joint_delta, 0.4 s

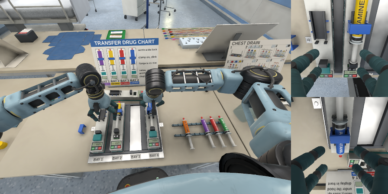R joints 77 43 -88 121 60 -88 -1, 447 -125 135, 30 -6 -95, 19 98 0, 48, tips 19 -32 131, 19 32 131, -19 31 131, -19 -31 131. L joints 76 35 -83 104 -95 95 -32, 420 102 136, -12 1 -99, -17 -98 1, 69, tips 19 42 131, 19 -43 131, -19 -42 131, -19 42 131. Torso joints 679. Base. Camera 126 -18 611, 59 -14 -79, -24 -97 0

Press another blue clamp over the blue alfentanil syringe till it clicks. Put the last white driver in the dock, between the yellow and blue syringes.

R502500501500503498499499t500500500i500500500m500501500r500500500 L500500500500500500500501t500500500i500500500m500500500r500500500 B500500500
